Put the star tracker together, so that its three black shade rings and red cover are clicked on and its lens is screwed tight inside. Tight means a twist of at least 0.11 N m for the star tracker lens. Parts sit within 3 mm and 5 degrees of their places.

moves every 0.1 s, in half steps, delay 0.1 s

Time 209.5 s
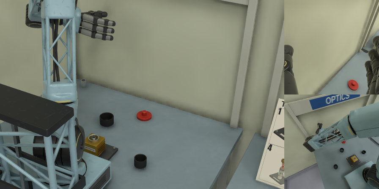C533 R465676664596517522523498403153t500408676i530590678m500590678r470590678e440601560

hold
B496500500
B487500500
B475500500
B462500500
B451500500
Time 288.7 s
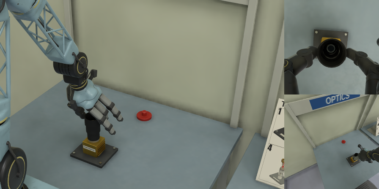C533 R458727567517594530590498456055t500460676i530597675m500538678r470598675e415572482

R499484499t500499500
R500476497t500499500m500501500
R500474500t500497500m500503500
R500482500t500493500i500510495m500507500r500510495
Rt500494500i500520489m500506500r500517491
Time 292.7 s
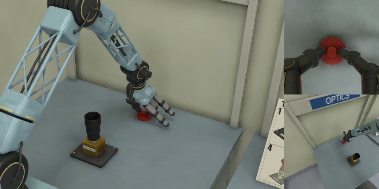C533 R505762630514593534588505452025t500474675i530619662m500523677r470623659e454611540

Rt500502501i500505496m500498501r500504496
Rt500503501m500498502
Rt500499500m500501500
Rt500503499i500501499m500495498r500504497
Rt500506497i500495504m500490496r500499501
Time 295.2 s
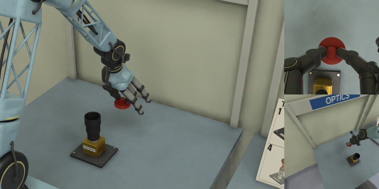C533 R482726599513593535589504456017t500479675i530596676m500519677r470595676e431580504

R443450418
R440452418499496501500
R440456418
R440468418
R444482423497498500500
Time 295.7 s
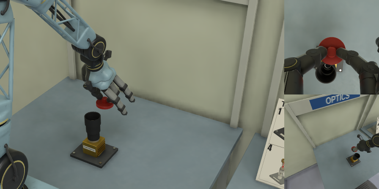C533 R467713579512593536591505458017t500479675i530596676m500519677r470595676e417571479

R461510445
R480534472
R493534493
R499514499499498501500
hold
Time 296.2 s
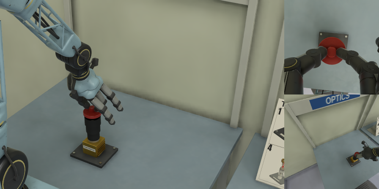C533 R459716567511593535591504459017t500479675i530596676m500519677r470595676e413570469

hold
R499506504t500510497i500501499m500485494r500502499
R496512504499500499500t500517493i500503498m500475488r500504498
R497512503t500521491i500501499m500468484r500502499
R499510501t500521491
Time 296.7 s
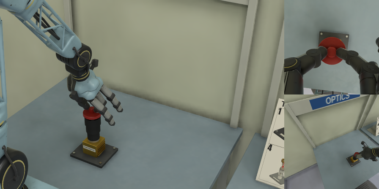C533 R458717567511593535591504459016t500479675i530596676m500519677r470596675e413570470

R500508500t500521491i500498501r500498501
R500510500
R500510500i500498501
R500512500
R500514500
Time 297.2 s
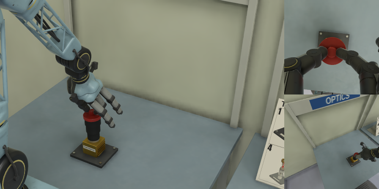C533 R458719568512593534591504459015t500480675i530595676m500518677r470596676e414570473

R500516500
R500522500
R499524501
R499524501t500522491m500466484r500499501
Rt500524490m500463482
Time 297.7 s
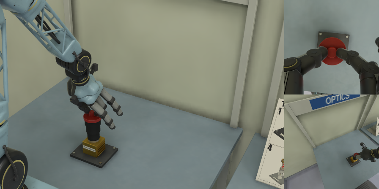C533 R458721568512593535591504459015t500481674i530595676m500519676r470595676e415571474

Rt500525488m500461480
hold
Rt500523490m500464482r500499500
R500516500t500518493i500498501m500471488r500498500
R499510499t500512496m500479493
R499508499t500510497m500483495
R500506500t500508498m500486496r500501500
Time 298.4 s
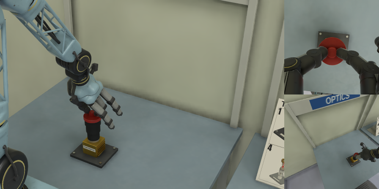C533 R458720567512593535591504459016t500480675i530594677m500519677r470593677e414571474

R500502500t500507498i500501500m500488497
R499500501t500506498m500490497r500501500
R499494501t500505498m500491497
R500490500t500505499m500492498
R500490500t500504499i500500499r500501500
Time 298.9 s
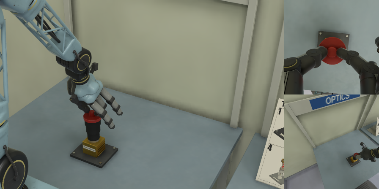C533 R458720567511593534591504459017t500479675i530595677m500520678r470594677e414571473

Ri500501499m500492497r500502499
Rt500503499i500503498r500503499
Rt500501500i500506497m500495499r500505497
Rm500497499r500505497
R499498501i500500501m500499500r500499500
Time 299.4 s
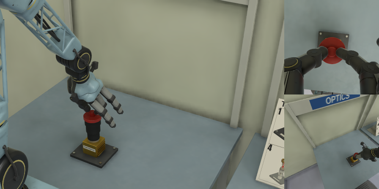C533 R458719567511593534591504459015t500481675i530598674m500519678r470598675e414570472

R499494501t500500499i500496502m500500499r500496502
R500486500t500499500r500496502
R500478500t500498500m500501500
R501466504t500495501i500508496m500504501r500508496
R504456510t500492501i500519490m500507501r500518490
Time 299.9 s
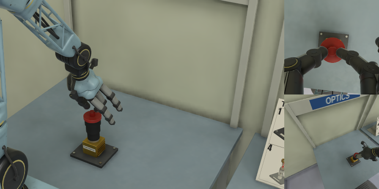C533 R458715568511593535591504459017t500480675i530595676m500520677r470596676e413570470

R507440515t500489500i500520488m500510500r500520488
R510430518t500490500i500515490m500509500r500517488
R510424521t500493500i500511492r500512491
R509428520i500508493r500508494
R509442517i500505495r500504496
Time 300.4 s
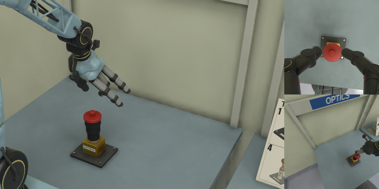C533 R460698572512593535591504459040t500468676i530621661m500531678r470622659e410570462

R506458511i500505496
R503480506t500499500i500503497r500502498
R501494501i500503497
Ri500505496
Ri500503497
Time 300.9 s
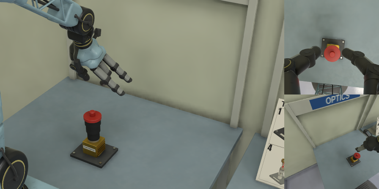C533 R461691574511593534591504459042t500467676i530619662m500531678r470622660e408570460

hold
Ri500505496
Ri500505496
hold
Ri500503497r500503497
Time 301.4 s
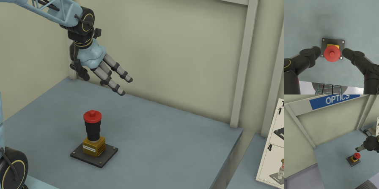C533 R461691574511593534591504459042t500466676i530622659m500531678r470623659e408570460

hold
hold
Ri500501499
hold
hold
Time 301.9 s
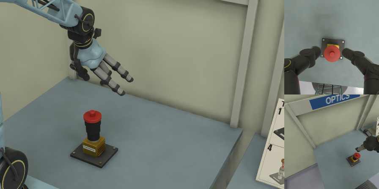C533 R461691574511593534591504459042t500466676i530624657m500531678r470622659e408570460

hold
hold
hold
hold
hold
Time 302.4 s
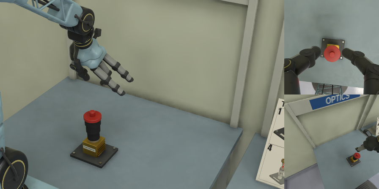C533 R461691574511593534591504459042t500466676i530624657m500531678r470622659e408570460

done
